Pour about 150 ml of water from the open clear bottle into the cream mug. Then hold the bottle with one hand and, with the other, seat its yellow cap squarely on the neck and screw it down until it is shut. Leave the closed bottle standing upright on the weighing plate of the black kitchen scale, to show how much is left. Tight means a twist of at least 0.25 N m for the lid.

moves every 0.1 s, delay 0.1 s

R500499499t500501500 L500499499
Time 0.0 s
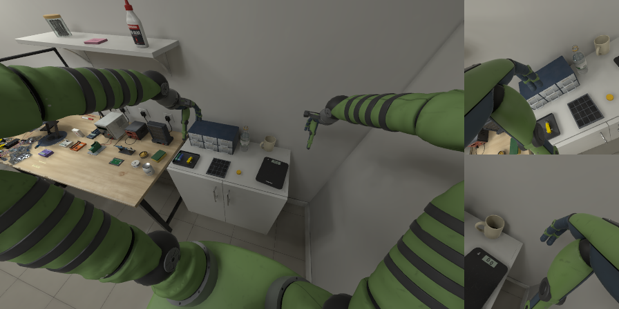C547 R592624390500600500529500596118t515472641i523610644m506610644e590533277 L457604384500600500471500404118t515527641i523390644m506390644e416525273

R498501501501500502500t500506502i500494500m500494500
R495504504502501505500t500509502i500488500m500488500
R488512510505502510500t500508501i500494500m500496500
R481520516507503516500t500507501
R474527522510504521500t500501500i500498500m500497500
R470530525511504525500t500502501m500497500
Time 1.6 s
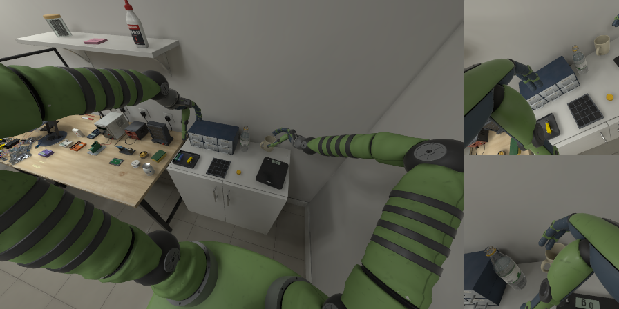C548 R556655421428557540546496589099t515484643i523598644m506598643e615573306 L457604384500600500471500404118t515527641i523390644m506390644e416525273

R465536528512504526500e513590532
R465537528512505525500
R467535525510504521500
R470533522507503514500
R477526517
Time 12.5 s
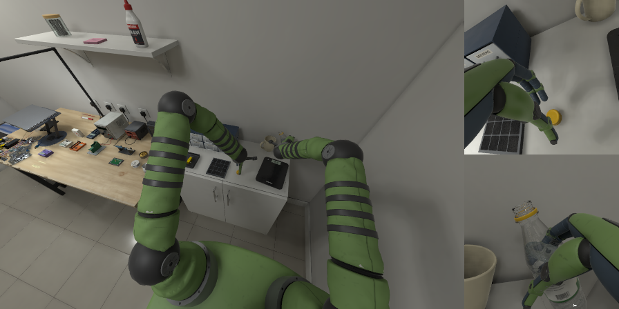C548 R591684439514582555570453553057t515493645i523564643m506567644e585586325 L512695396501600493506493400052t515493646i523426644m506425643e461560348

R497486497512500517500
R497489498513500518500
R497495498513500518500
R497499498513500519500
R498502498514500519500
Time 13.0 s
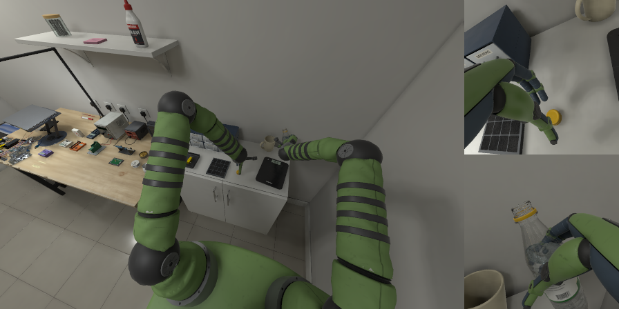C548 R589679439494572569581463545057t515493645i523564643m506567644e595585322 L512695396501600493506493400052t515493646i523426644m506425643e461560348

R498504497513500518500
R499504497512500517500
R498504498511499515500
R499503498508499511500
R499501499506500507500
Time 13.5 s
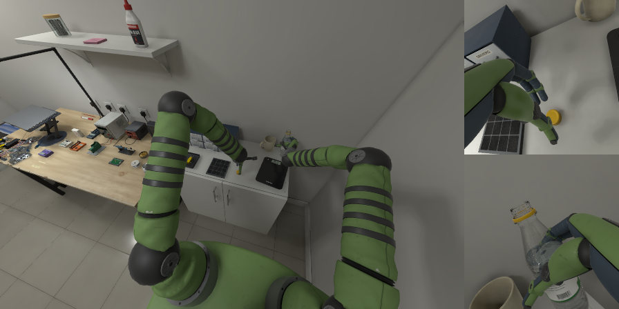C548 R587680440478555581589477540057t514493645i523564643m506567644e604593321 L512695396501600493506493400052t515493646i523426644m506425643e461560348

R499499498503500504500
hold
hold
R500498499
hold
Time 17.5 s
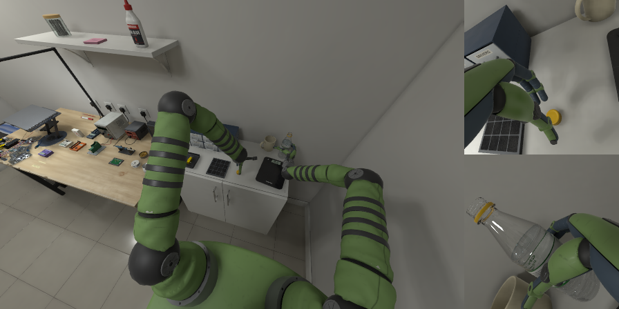C548 R586688440464518592593500536089t515489643i523593644m506593643e613615320 L512695396501600493506493400052t515493646i523426644m506425643e461560348

Rt500504500i500495500m500495500
Ri500495500m500495500
Rt500499500i500495500m500495500
Ri500495500m500495500
Ri500495500m500495500
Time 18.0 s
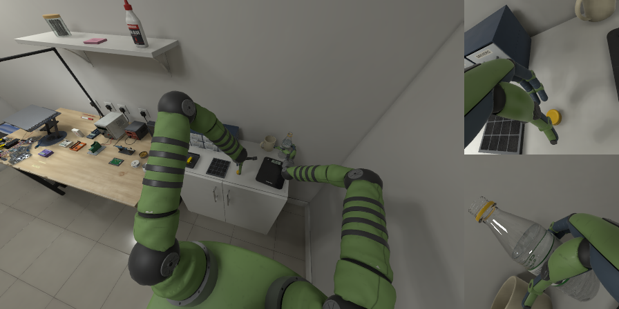C548 R586688440464517592593500536081t515490643i523586644m506587643e613616320 L512695397501600493506493400052t515493646i523426644m506425643e461560348

Ri500495500m500495500
Ri500495500m500495500
Ri500495500m500495500
Ri500495500m500495500
Ri500495500m500495500
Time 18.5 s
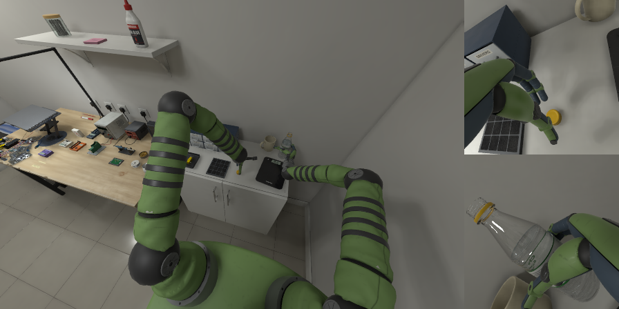C548 R586688440464517592593500536074t515489643i523578644m506579644e613616320 L512695396501600493506493400052t515493646i523426644m506425643e461560348

Ri500495500m500495500
Ri500495500m500495500
Ri500495500m500495500
Ri500495500m500495500
Ri500495500m500495500
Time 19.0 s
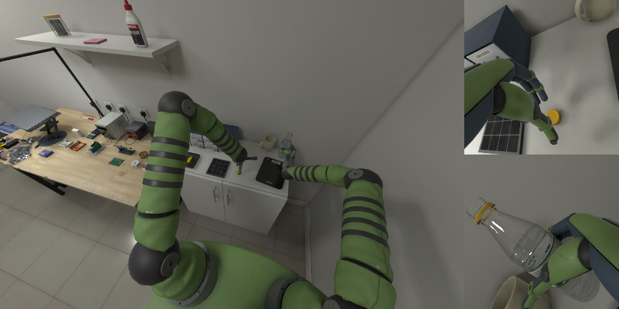C548 R586688440464517592593500536067t515489643i523570644m506571644e613616320 L512695396501600493506493400052t515493646i523426644m506425643e461560348

Ri500499500m501500500
Rt500506502i500498499m500500499
Rt500512503i499495498m500498498
Rt500514504i499492498m499495499
Rm500495499
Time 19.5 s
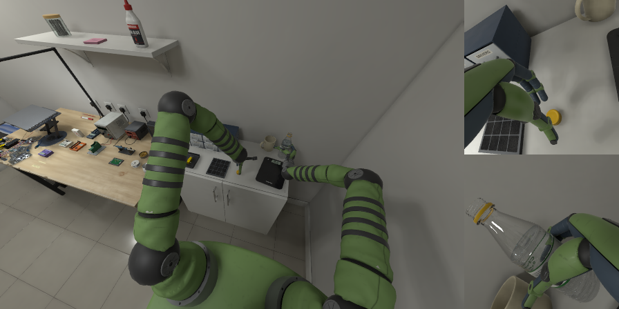C548 R586688440464517592593500536060t515493644i523567643m506570643e613616320 L512695396501600493506493400052t515493646i523426644m506425643e461560348

Ri499492498
Rt501507501m500495498
hold
hold
R500495499
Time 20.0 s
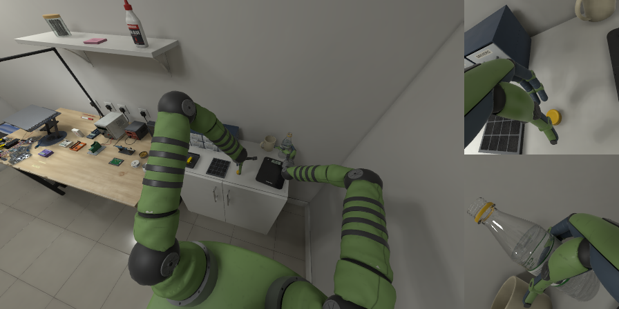C548 R586688440465517592593500536056t515496645i522566643m506568643e613616320 L512695397501600493506493400052t515493646i523426644m506425643e461560348

R500491499
R499485500498500497500
R498481502495500494500t500506501i500494499m500497499
R497481503492500489500
R498484504489500485500
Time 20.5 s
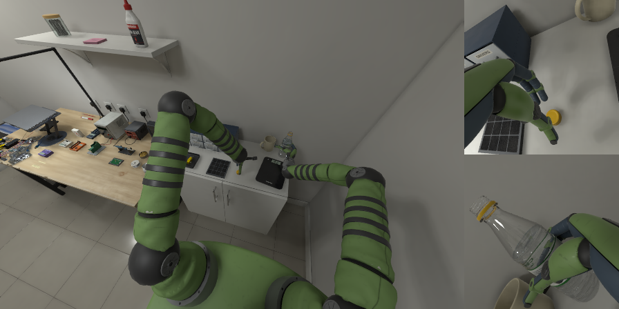C548 R586684440465521591593497536056t514496645i522566643m506568643e612609320 L512695396501600493506493400052t515493646i523426644m506425643e460560348

R497487504487500482500
R497489504486500481500
R497490504485500481500
R498491504486500481500
R499493502486500481500t502506502i500495499
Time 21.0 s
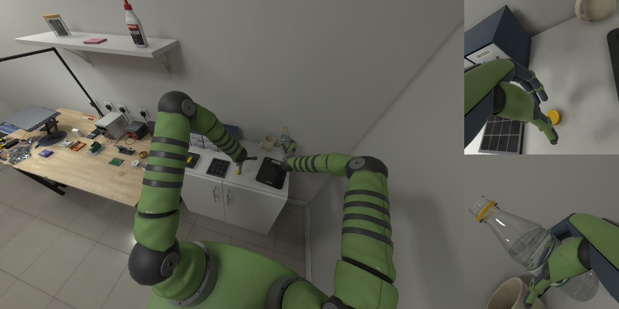C548 R585682442474546585590481538056t514496645i523566643m506568643e604597322 L512695396501600493506493400052t515493646i523426644m506425643e461560348

R501496500486500481500
R504499498486500481500
R506502496486500482500
R508505494487500482500
R509507492487500483500
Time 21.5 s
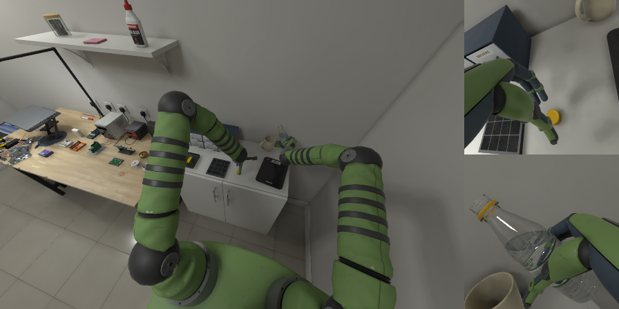C548 R587683442488567574583466544056t515496645i523566643m506568643e595590324 L512695396501600493506493400052t515493646i523426644m506425643e461560348

R509508492487500483500
R509508492488500484500
R507507493489500485500
R506507493490500486500
R506506494491500487500
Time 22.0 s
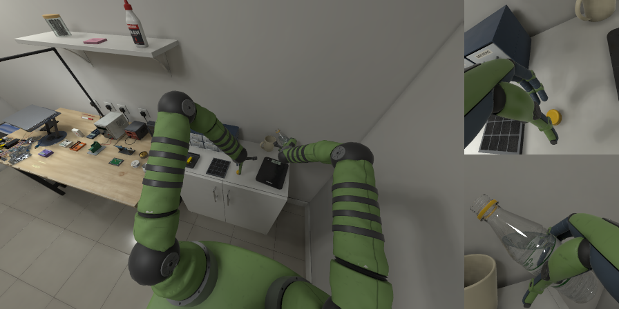C548 R592688438505579561574456551056t515496645i523566643m506568643e588588325 L512695396501600493506493400052t515493646i523426644m506425643e461560348

R505505494491500488500
R505504495493500490500
R504503496494500492500
R502502497496500494500
R501500498497501496500
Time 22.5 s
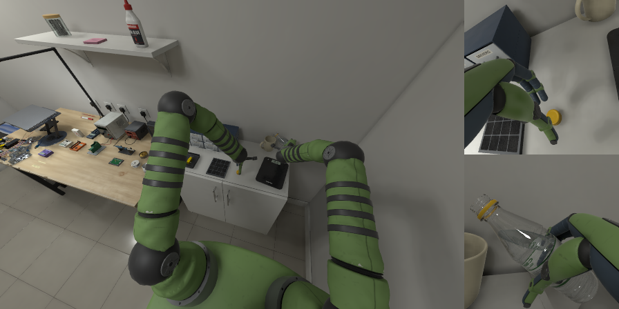C548 R595691436517584552567451556056t515496645i523566643m506568643e584589327 L512695396501600493506493400052t515493646i523426644m506425643e461560348

R501499498
Rt500505501m500497500
hold
hold
hold
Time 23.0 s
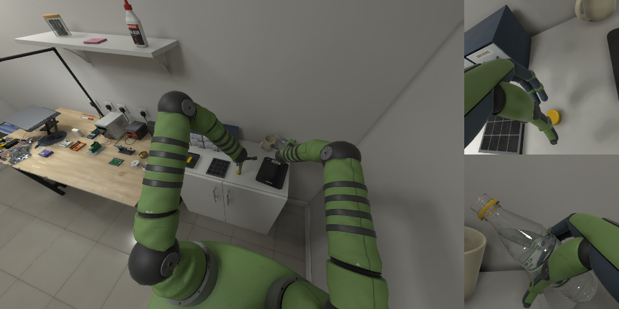C548 R595691436520584550566451556056t515496645i523566643m506568644e583589327 L512695396501600493506493400052t515493646i523426644m506425643e461560348

R500499498498499497500 L500503499
R501500497495499494500 L500509499
R501500496493500491500 L500516500
R501498496492500490500e492503503 L500520500
R501495497493500490500t500509502i499493498m500497498 L500520500
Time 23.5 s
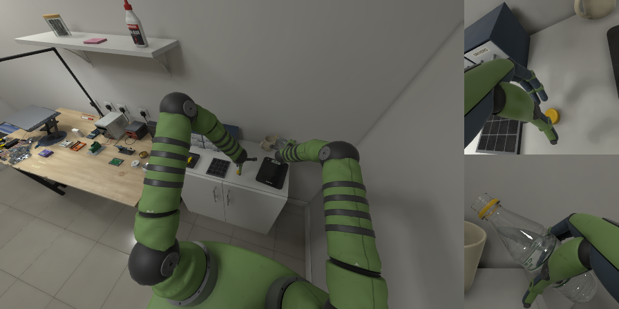C548 R596692435525585546562449559056t515496645i523566643m506568644e581590328 L512698397501600493506493400052t515493646i523426644m506425643e462564350

R503492497493500490500 L500518499t499497500i500503500m500502500
R502490498494500492500 L500512499i500502500m500501500
R501490497495500493500 L499508499t500493501i500504499m500502500
R500491498496500495500 Lt500496500i500504500m500504500
R500493498497500496500 L500501499t500495500i500504500m500504500
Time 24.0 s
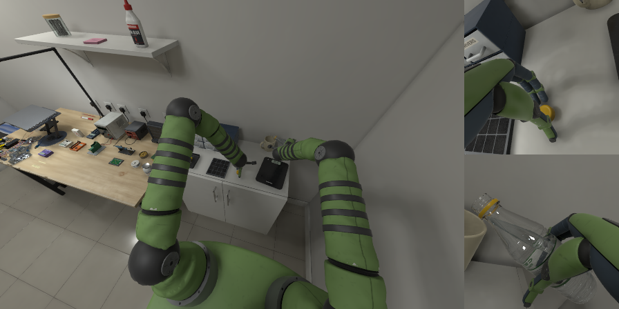C548 R597690434536585538556448564055t515497646i522565643m506567644e578589328 L512705397501600493506493400044t515488646i523429643m506427643e463568353

L500500499t500496500i500504501m500504500
R500496499499500498500 Lt500495500i500504500m500504500
R500496499499500498500 L500499499500500501500t500495500i500505500m500504500
R500496499 Lt500495500i500505500m500504500
R500496499499500499500 Lt500499500i500501500m500504500
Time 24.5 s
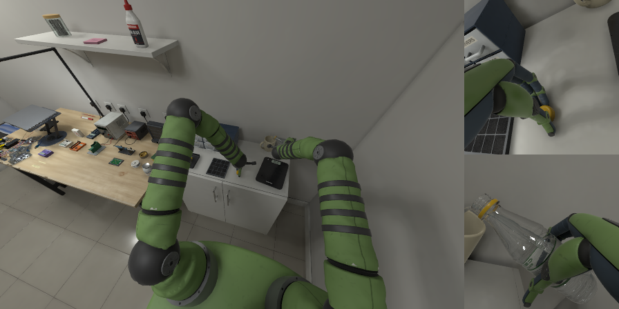C548 R598689434539585536554447566055t515497646i522565643m506567644e577588328 L512705397500600493506493400031t515481647i523436644m506434643e463568353

R500496498499500499500 Lt500498500i500501499m501500500
R500495498499500498500 Lt500493500i499504498m500501499
Lt500488501i499507498m500502499
R500496499499500498500 Lt500491501i499505499
R500496499 Li499506499m500503499
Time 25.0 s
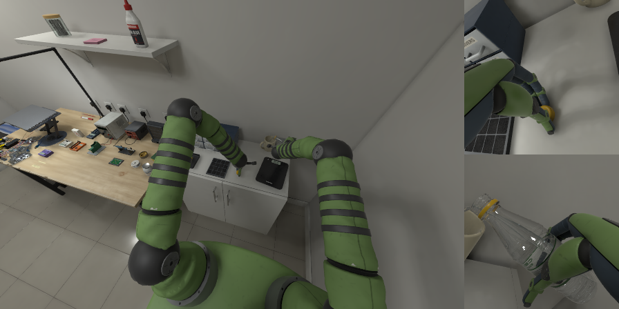C548 R598688433541584535553447566055t515497646i522565643m506567644e576588328 L512705397500600493506493400028t515478647i523436643m506434644e463568353

R500496499499500499500 Lt501492500m500504499
R500496499499500499500
R500496499499500499500 Lt501491500
R500496499499500498500
R500496499 Li499506498
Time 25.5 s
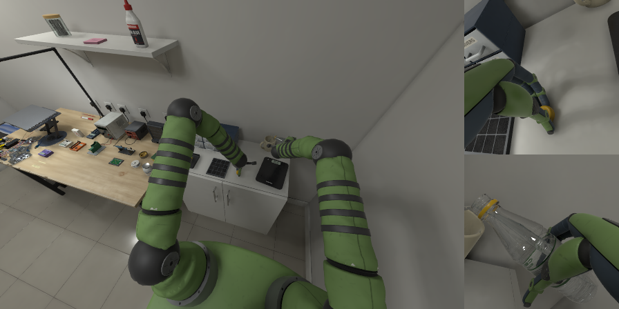C548 R598687433542584534552447567055t515497646i522565643m506567644e576588328 L512705397500600493506493400028t514479647i523437644m506435644e463568353

R500496498499500498500 Lt502490500
R500496498
R500496498498500499500 Li499507498
R500496499498500499500
R500495499 Lt501489501
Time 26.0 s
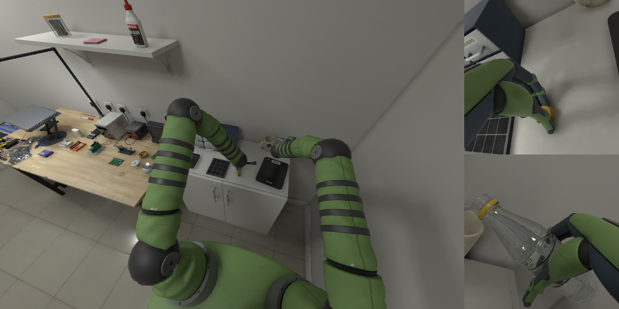C548 R598686433544584532551447568055t515497646i522565643m506567644e575587328 L512705397500600493506493400027t515478647i523437644m506435644e463568353

R499496499499500498500
R499496499
R499496499499500498500 Lt501489500
R500496499 L500500499t501488500
R500496499499500499500
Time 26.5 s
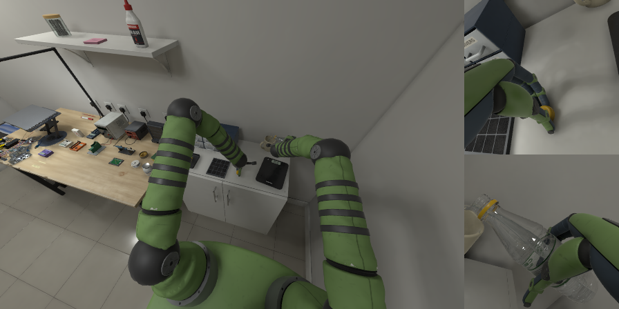C548 R598685433546583531550447569055t515497646i522565643m506567644e574587328 L512705397500600493506493400027t515478647i523437644m506435644e463568353

R500496499499500499500
R500496499499500498500
R500496498
hold
hold
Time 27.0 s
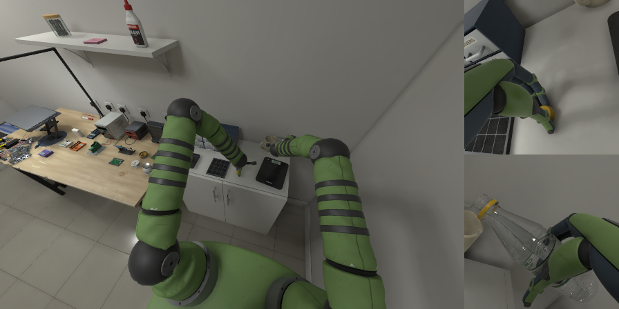C548 R598685433547583530549447570054t515497646i522565643m506568644e574587328 L512705397500600493506493400027t515478647i523437644m506435644e463568353

R499501499501500502500
R499505499503500505500
R499511499507500510500
R499515499510500514500
R498516501513500517500
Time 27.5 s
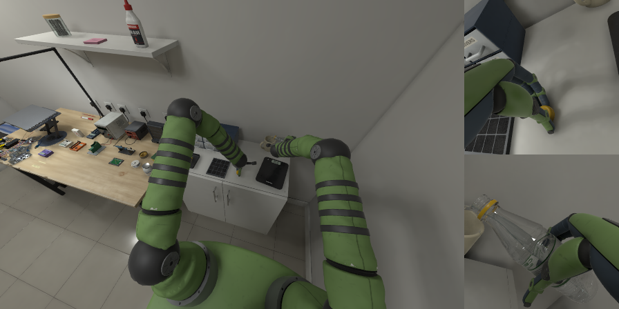C548 R598687433542584534552447567054t515497646i522565643m506568644e576588328 L512705397500600493506493400027t515478647i523437644m506435644e463568353

R497514502513500518500
R495508502513500517500
R495501502511500515500
R496496501508500510500
R498496500
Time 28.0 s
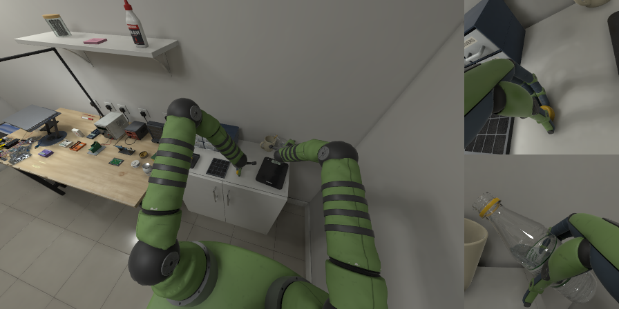C548 R595692436522585549565450558054t515497646i522565643m507568644e583590327 L512705397500600493506493400027t515478647i523437644m506435644e463568353

hold
hold
R500498499500500500500
hold
hold
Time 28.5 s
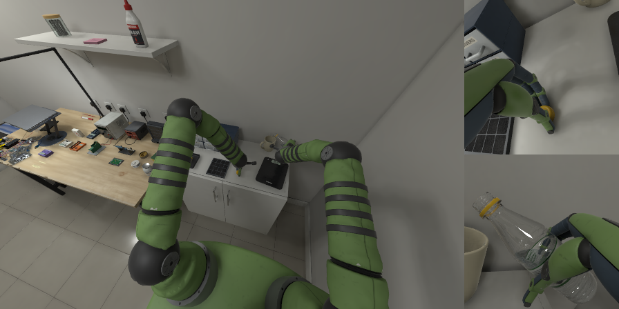C548 R595691436519584551566451557054t515497646i522565643m507568644e584589327 L512705397500600493506493400027t515478647i523437644m506435644e463568353

hold
hold
hold
hold
hold
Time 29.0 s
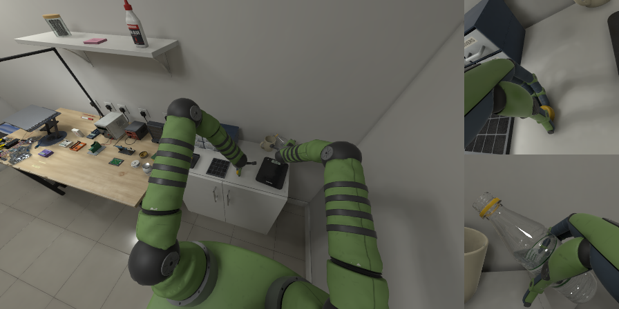C548 R595691436519584551566451557054t515497646i522565643m507568644e584589327 L512705397500600493506493400027t515478647i523437644m506435644e463568353

hold
hold
hold
hold
hold
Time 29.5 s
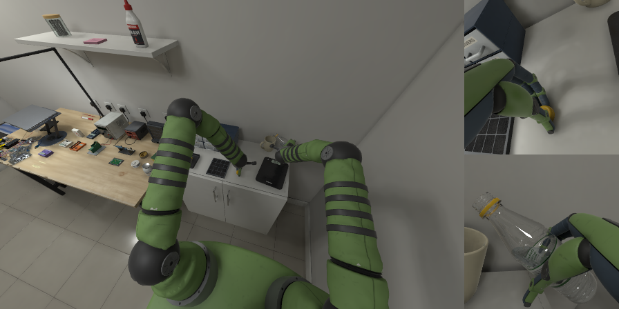C548 R595691436519584551566451557054t515497646i522565643m507568644e584589327 L512705397500600493506493400027t515478647i523437644m506435644e463568353

hold
hold
hold
hold
R501500498498500497500
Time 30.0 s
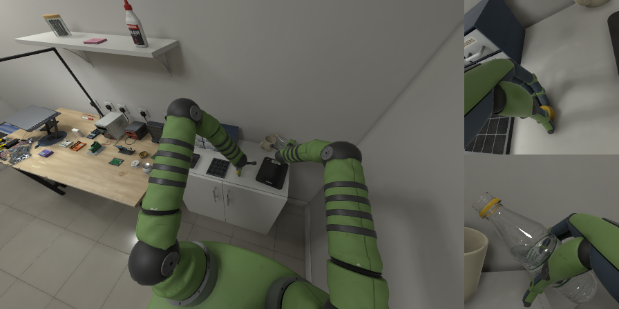C548 R595691436519584551566451557054t515497646i522565643m507568644e584589327 L512705397500600493506493400027t515478647i523437644m506435644e463568353

R502501498495500494500
R502501497492501490500
R503498497490501487500
R502493496489501485500
R503487497489500485500
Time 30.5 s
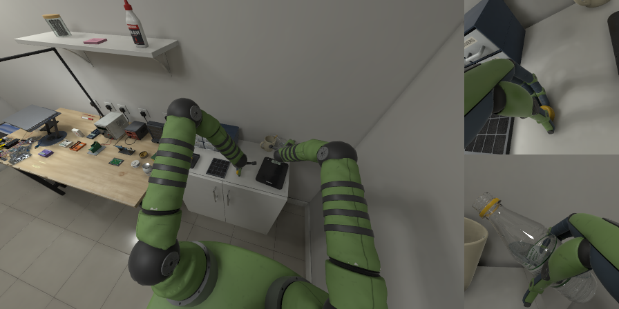C548 R596692435529585543561449561054t515497646i522565643m507568644e579590328 L512705397500600493506493400027t515478647i523437644m506435644e463568353

R502484497489500486500
R502483498490500487500
R501486498492500489500
R500489498494500492500
R499492498496500495500
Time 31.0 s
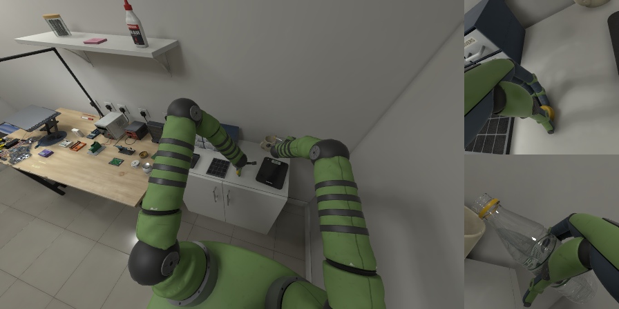C548 R598687434545584531551447568054t515497646i522565643m507568644e574588328 L512705397500600493506493400027t515478647i523437644m506435644e463568353

R499493499498500497500
hold
R501498499
R500501499502500502500
R500505499504500505500
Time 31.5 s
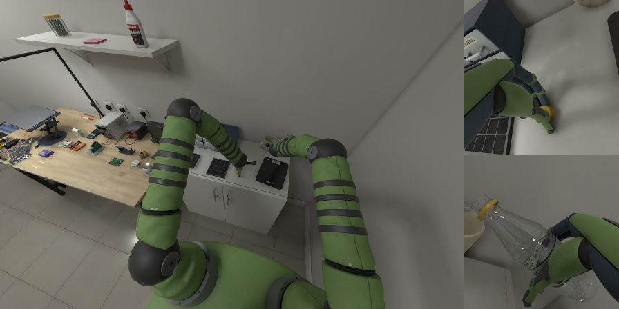C548 R598685433548583529549447569054t515497646i522565643m506567644e573588328 L512705397500600493506493400027t515478647i523437644m506435644e463568353

R499511499507500510500
R499515500510500514500
R497516501512500517500
R496512501513500518500
R495504502514500518500
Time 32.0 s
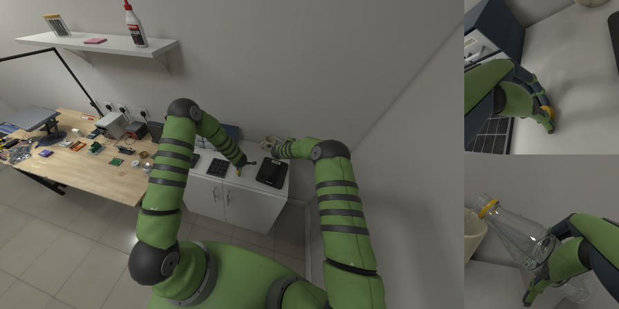C548 R597691434534586539558448563054t515497646i522565643m507568644e578590328 L512705397500600493506493400027t515478647i523437644m506435644e463568353

R494497503513500517500
R495495502509500512500
hold
hold
hold
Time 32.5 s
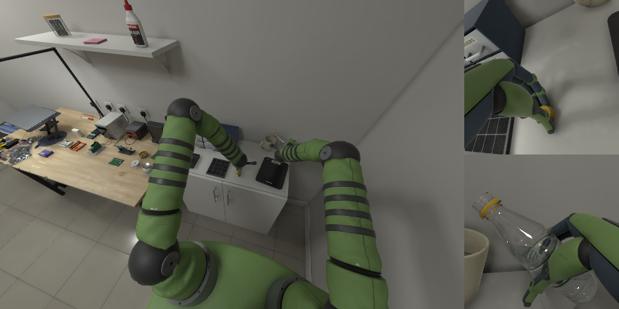C548 R594691436518584551567452556054t515497646i522565643m507568644e583589327 L512705397500600493506493400027t515478647i523437644m506435644e463568353

hold
hold
R500498499
Lt501489500i500506499
hold
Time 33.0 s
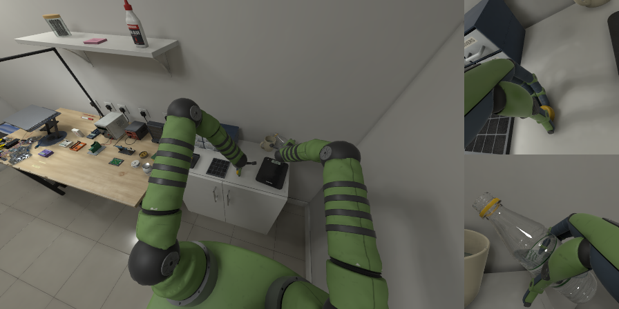C548 R594691436518584551567452556054t515497646i522565643m507568644e583589327 L512705397500600493506493400027t515478647i523437644m506435644e463568353

hold
hold
hold
hold
hold
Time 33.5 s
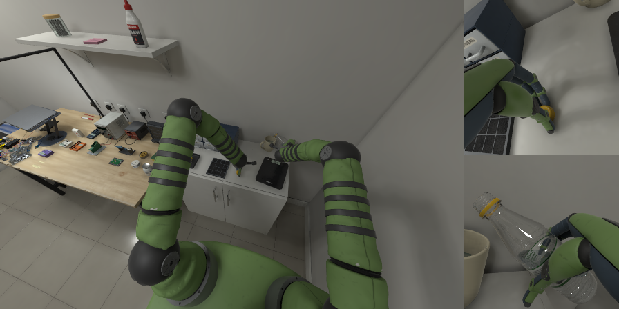C548 R594691436518584551567452556054t515497646i522565643m507568644e583589327 L512705397500600493506493400027t515478647i524437644m506435644e463568353

hold
hold
hold
hold
hold
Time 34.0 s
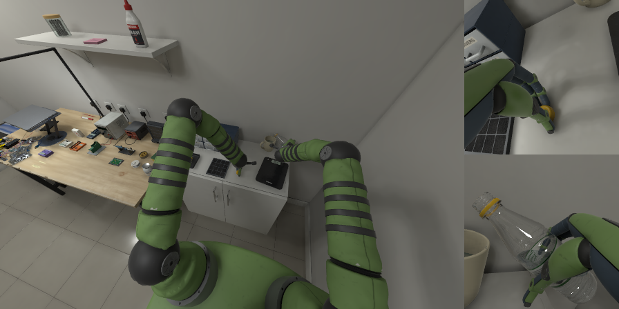C548 R594691436518584551567452556054t515497646i522565643m507568644e583589327 L512705397500600493506493400027t515478647i524437644m506435644e463568353

hold
hold
hold
R499496499501500502500 L500494499
R499494500503500504500 L500486499
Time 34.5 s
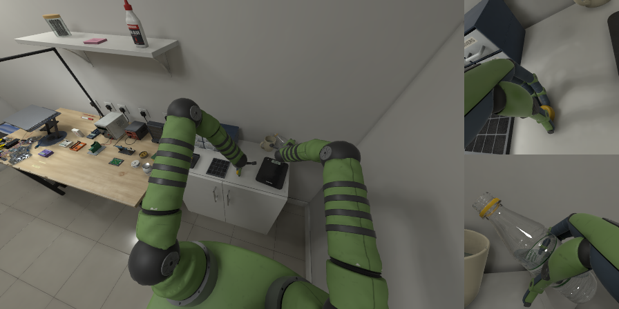C548 R594691436518584551567452556054t515497646i522565643m507568644e583589327 L512705397500600493506493400027t515478647i524436644m506435644e463568353

R498489500507500509500 L500469499500496500500
R497485501510500513500 L500454499500491500500
R497481501512500516500 L499440499500483500500
R496480501513500518500 L499433499500477500500
R494481500514500518500 L500430499500472500500
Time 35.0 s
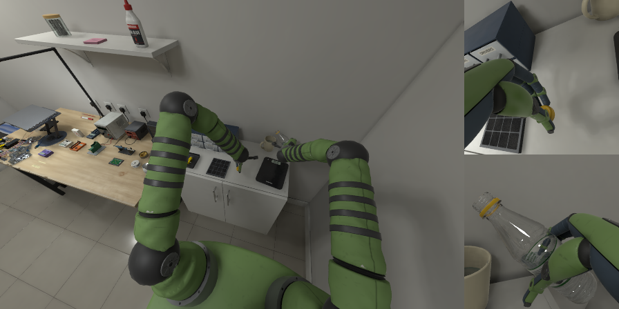C548 R592686438505579561575456550054t515497646i522565643m507568644e589586324 L512690397501600493518493402027t515478647i524436644m506435644e461556344

R492482498514501518500 L501430498500470500500
R486484493514502517500 L504434496500469500500
R479487486513502516500 L507438495500469500500
R471490478512503515500 L511445494499468500500
R464493471512503514500 L515450493499466501500
